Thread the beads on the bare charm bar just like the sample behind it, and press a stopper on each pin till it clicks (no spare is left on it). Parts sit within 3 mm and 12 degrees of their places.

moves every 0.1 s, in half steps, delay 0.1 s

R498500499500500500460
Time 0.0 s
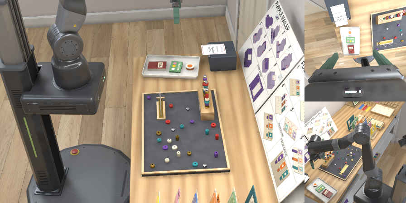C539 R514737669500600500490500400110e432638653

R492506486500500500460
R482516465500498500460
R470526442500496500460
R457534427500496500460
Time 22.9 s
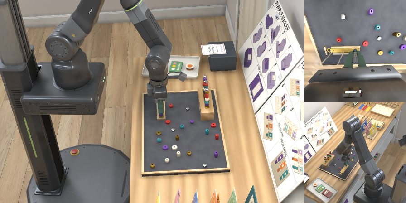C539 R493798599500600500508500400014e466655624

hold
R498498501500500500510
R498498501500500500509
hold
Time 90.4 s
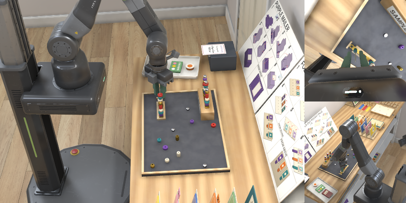C539 R492794619500600500570500428025e462650638

R500430469
R503458441
R503486414
R503508399500500500500
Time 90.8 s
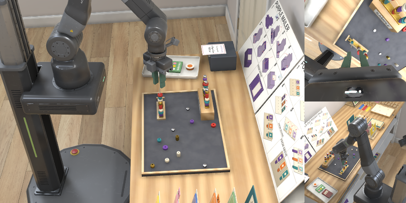C539 R493779612500600500570500428025e448643635

R504522395
R504530395
R503532398
R503532398
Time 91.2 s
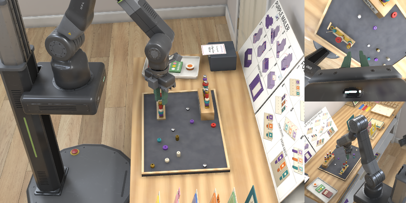C539 R494783589500600500570500428025e454647622

R503532398
R503532398
R503532399
R504532401
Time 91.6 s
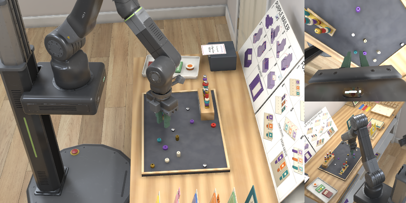C539 R495790566500600501570501428025e460656607

R503530404
R502526417
R501518437
R502510462
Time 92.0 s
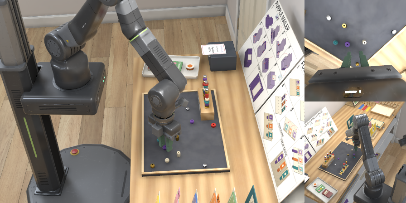C539 R496797545500600501570501428025e464666593

R500502485
hold
hold
hold
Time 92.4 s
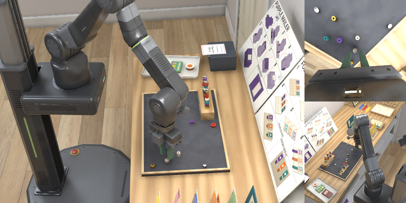C539 R496798539500600500570500428025e464668590

hold
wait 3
R499516502
R499532502
R499534502
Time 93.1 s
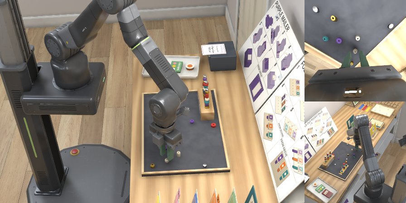C539 R496801540500600500570500428025e465669589

R499524502
R499510502
R499502502
hold
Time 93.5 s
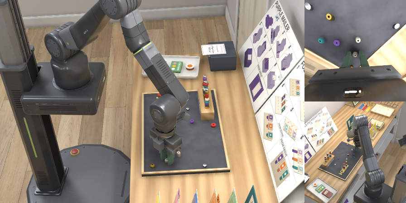C539 R496805540500600500570500428025e467673587

hold
R498498501500500500475
hold
R499498502
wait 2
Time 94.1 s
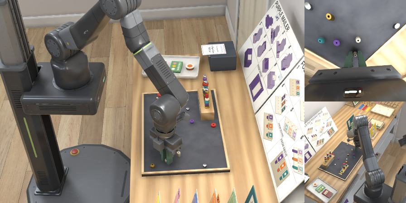C539 R496805540500600500570500428015e467673587

hold
R499494502
R499472502
R498448509
R497436534
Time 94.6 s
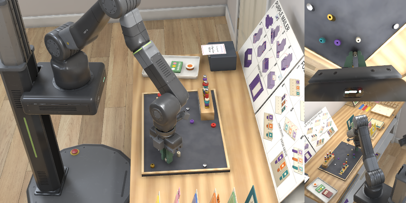C539 R497803540500600500570500428014e466671588

R496436559
R495448580
R494462593
R495474601
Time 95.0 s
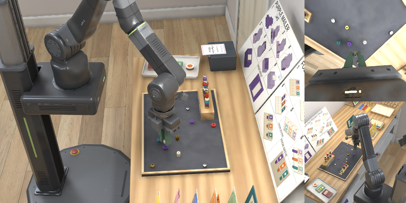C539 R496790551500600500570500428014e461660599

R495480603
R495484603
R493484604
R493484604
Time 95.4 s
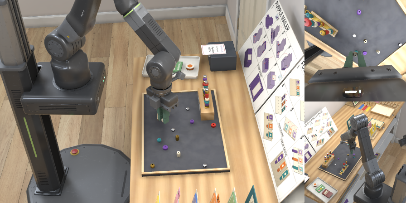C539 R495786574500600499570500428014e458652613

R493484602
R495486601
R495486601
R494486599
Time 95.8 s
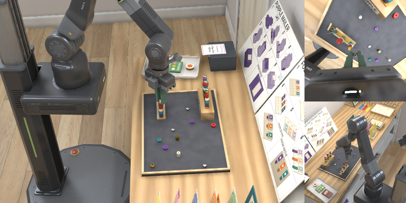C539 R494783596500600499570500428014e453646627

R494486591
R497490573
R498494552
R499496527
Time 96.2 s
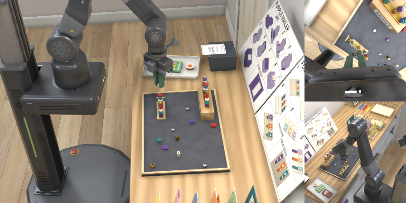C539 R493780616500600499570500428014e448643637

hold
hold
hold
hold
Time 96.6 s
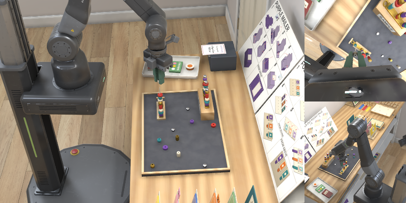C539 R493780619500600500570500428014e448643639

hold
hold
R498500499
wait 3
R500516500
R498530499
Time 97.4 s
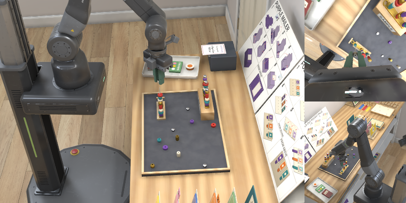C539 R492780619500600500570500428014e448643639

R498532499
R498532501
R498546501
R498558501
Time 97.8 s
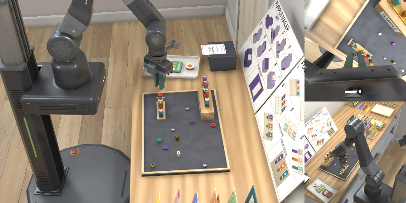C539 R492787619500600500570500428014e455646638

R500554500
R500540500
R498520501
hold
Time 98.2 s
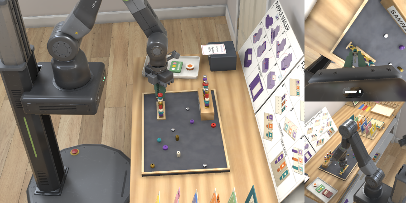C539 R493798619499600500570500428014e466653637

hold
R498498501500500500515
hold
hold
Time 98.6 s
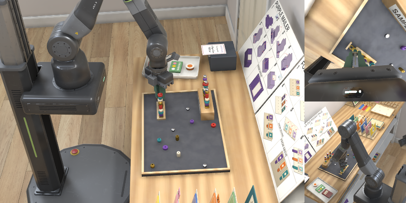C539 R492799619500600500570500428014e467653637

hold
hold
hold
R500484500
R500460500
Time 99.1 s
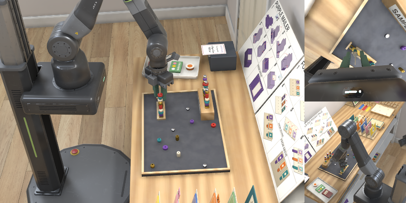C539 R492799619499600500570500428029e467653637

R498438499
R499426498
R512436491
R532460475500502500500
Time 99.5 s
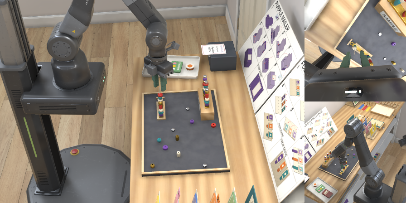C539 R493785618500600500570500428029e455646638

R552484457500504500500
R570502444500504500500
R576512438500504500500
R578516437500504500500
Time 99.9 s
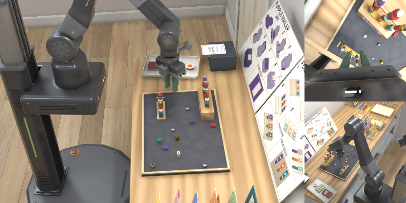C539 R506782608500600500568500427029e457647634

R578516437
R578514437499504498500
R576514438
R577516440498504499500
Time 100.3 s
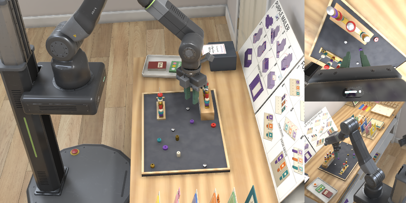C539 R524786594500600501566501425029e469657626

R571524443498504501500
R560534453500504500500
R541542468
R519544485
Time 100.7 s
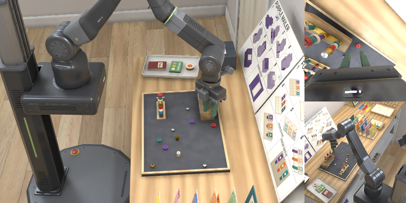C539 R539793582499600500564501423029e481669618

R503532497
R498514501
hold
hold
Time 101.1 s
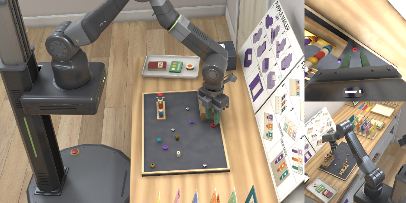C539 R540798581500600500564500423029e485674616

R499498502
hold
hold
R499498502
hold
R497496503
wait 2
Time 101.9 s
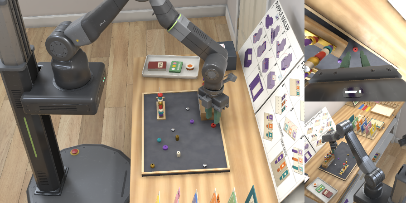C539 R540798581500600500564500423029e485674616

R500518500
R500534500
R498534501
R498524501
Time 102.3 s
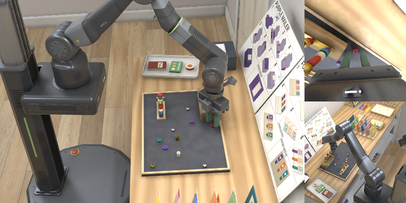C539 R540803581500600500564500423029e487676616

R498512501
hold
R499498502
hold
R499498502500502500471
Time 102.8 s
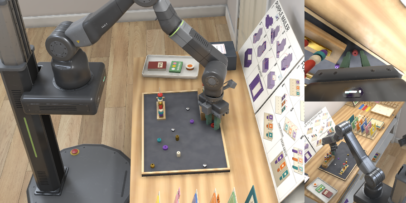C539 R540806581500600500564500423029e488678615

hold
hold
hold
hold
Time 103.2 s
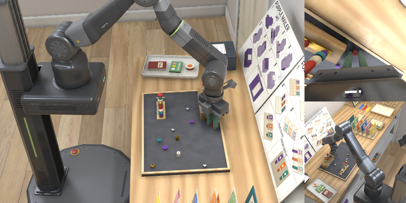C539 R540806581500600500563500422019e488678615

hold
R498494501
R498472501
R498444501
R493422504500496500500
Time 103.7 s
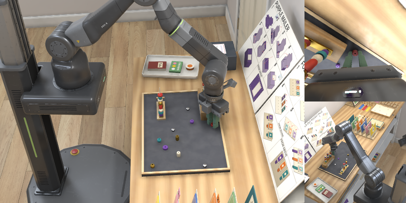C539 R540803581500600500563500422018e487677616

R486412510500494500500
R466418526500492500500
R446434544500490500500
R430456555500488500500
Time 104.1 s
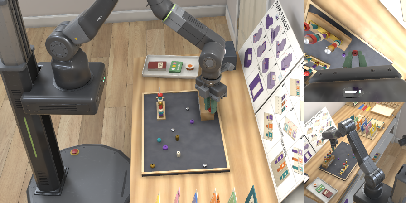C539 R537786584500600500566500425018e477665619

R421472561500488500500
R416484565500490500500
R416492565501488502500
R416496565501488502500
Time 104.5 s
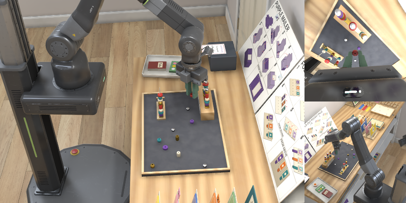C539 R520779597501600500572499431018e464652627

R418496564500488500500
R419496562500490500500
R424496556501490502500
R438498546501492502500
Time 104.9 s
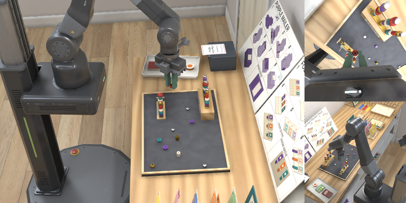C539 R502778611500600499578499438018e452645635

R455498533502494499500
R476498517
hold
R500500500
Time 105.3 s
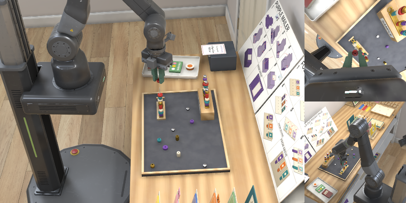C539 R492778618500600500581500441018e445642638

hold
hold
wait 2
R499500498
hold
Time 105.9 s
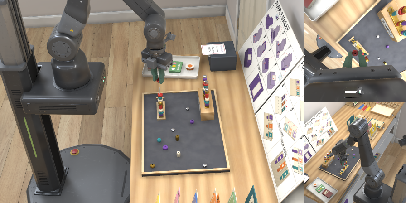C539 R492778618500600500581500441018e445642638

hold
hold
R499518502
R499538502
R501536502
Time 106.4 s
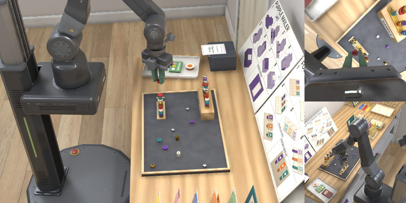C539 R492779618500600500581500441018e447642638

R500528500
R498534501
R498546501
R498546501
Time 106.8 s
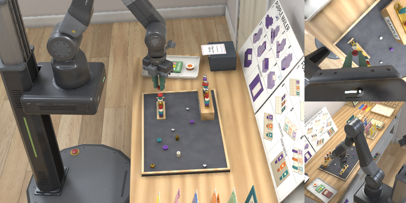C539 R492788618500600500581500441018e455646638

R498536501
R498518501
hold
hold
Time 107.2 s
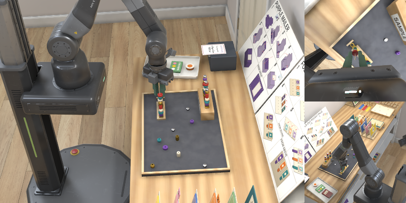C539 R492796618500600500581500441018e463651637

hold
R500500500500500500510
R500500500500500500509
hold
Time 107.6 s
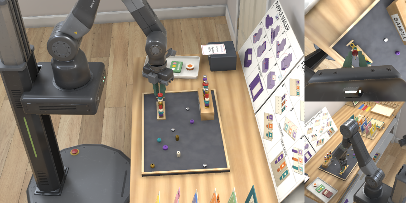C539 R492796618500600500581500441022e463651637

hold
R498494501
R498472501
R498448499
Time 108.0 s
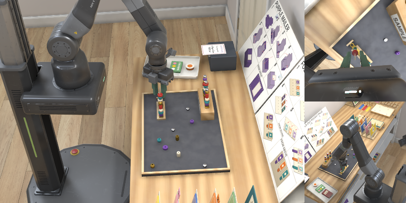C539 R492795618500600500581500441027e463651637

R496436493500498500500
R495436483
R494456456500496500500
R492480425
